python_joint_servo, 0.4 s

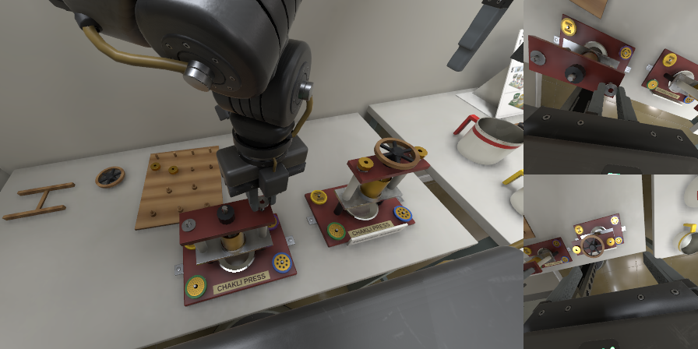R joints -1 146 20 108 -80 58 124, 357 -428 409, 0 0 -100, 0 -100 0, 110. L joints 130 -9 -90 114 -66 33 50, 307 -66 234, 0 0 -100, 17 -99 0, 21. Torso joints 668. Base. Camera 123 -19 538, 61 -15 -78, -24 -97 0
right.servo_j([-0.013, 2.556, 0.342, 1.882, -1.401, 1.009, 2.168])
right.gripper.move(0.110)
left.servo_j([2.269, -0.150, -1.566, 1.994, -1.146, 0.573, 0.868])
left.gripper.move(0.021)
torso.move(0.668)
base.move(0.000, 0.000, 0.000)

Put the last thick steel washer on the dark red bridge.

left.servo_j([2.237, -0.164, -1.583, 2.011, -1.139, 0.531, 0.893])
left.gripper.move(0.012)
